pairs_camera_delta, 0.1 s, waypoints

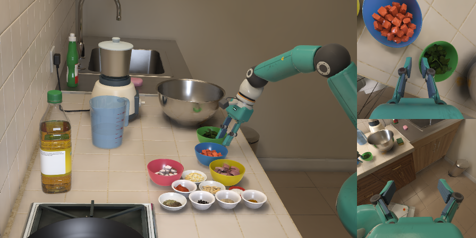R 735 -250 1795, -81 29 51, 44 -28 85, 96. L 150 65 1593, -44 86 28, -56 -50 66, 23. Camera 696, 8 -92 -38

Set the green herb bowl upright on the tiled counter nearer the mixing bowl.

R: position x=+0 y=+0 z=+0 | L: position x=+0 y=+0 z=-1 rotation rx=+0.1 ry=+0.3 rz=+0.2
